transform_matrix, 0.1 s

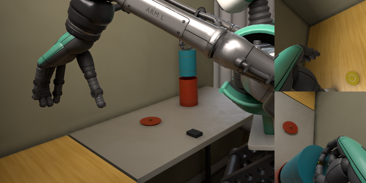R 448 -529 316, 4 2 -100, 69 73 5, 1, tips 18 35 107, 19 56 109, 7 45 62, -10 43 56, -22 41 51. L 357 495 346, -1 0 -100, -100 -1 1, 96, tips 15 12 123, 21 -106 124, 4 -106 125, -13 -107 122, -28 -104 102. Base. Camera 23 850 477, 47 -85 -26, -88 -46 -8
right matrix: -0.727 0.685 0.044 0.448 0.687 0.727 0.025 -0.529 -0.015 0.048 -0.999 0.316; gripper: 0.001; thumb: 0.018 0.035 0.107; index: 0.019 0.056 0.109; middle: 0.007 0.045 0.062; ring: -0.010 0.043 0.056; little: -0.022 0.041 0.051
left matrix: 0.007 -1.000 -0.012 0.357 -1.000 -0.007 -0.005 0.495 0.005 0.012 -1.000 0.346; gripper: 0.096; thumb: 0.015 0.012 0.123; index: 0.021 -0.106 0.124; middle: 0.004 -0.106 0.125; ring: -0.013 -0.107 0.122; little: -0.028 -0.104 0.102
base: 0.000 0.000 0.000

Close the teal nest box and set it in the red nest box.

right matrix: -0.727 0.684 0.053 0.446 0.686 0.727 0.026 -0.529 -0.021 0.055 -0.998 0.304; gripper: 0.000; thumb: 0.021 0.056 0.092; index: 0.023 0.035 0.092
left matrix: 0.007 -1.000 -0.011 0.356 -1.000 -0.006 -0.005 0.496 0.005 0.011 -1.000 0.346
